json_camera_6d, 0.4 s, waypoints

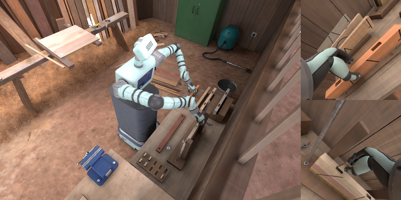R 360 164 1230, 2 66 75, 80 44 -41, 6, tips 13 31 104, 19 50 105, 4 50 106. L 408 -69 1635, 9 69 72, -80 -38 47, 40, tips 12 -13 104, 18 -66 105, 3 -66 105. Base. Camera 1286, 0 -64 -77
{"right": {"position": [0.360, 0.164, 1.230], "rotation": [0.596, -0.607, 0.526, 0.803, 0.435, -0.408], "gripper": 0.006, "thumb": [0.013, 0.031, 0.104], "index": [0.019, 0.050, 0.105], "middle": [0.004, 0.050, 0.106]}, "left": {"position": [0.408, -0.069, 1.635], "rotation": [-0.598, 0.618, -0.510, -0.796, -0.385, 0.467], "gripper": 0.040, "thumb": [0.012, -0.013, 0.104], "index": [0.018, -0.066, 0.105], "middle": [0.003, -0.066, 0.105]}, "base": [0.000, 0.000, 0.000]}

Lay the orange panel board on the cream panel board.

{"right": {"position": [0.360, 0.167, 1.234], "rotation": [0.601, -0.591, 0.538, 0.799, 0.426, -0.425], "gripper": 0.000, "thumb": [0.012, 0.038, 0.103], "index": [0.018, 0.046, 0.105], "middle": [0.004, 0.046, 0.105]}, "left": {"position": [0.409, -0.054, 1.654], "rotation": [-0.597, 0.619, -0.510, -0.796, -0.384, 0.467], "gripper": 0.040, "thumb": [0.012, -0.012, 0.104], "index": [0.018, -0.066, 0.105], "middle": [0.004, -0.066, 0.105]}, "base": [0.000, 0.000, 0.000]}
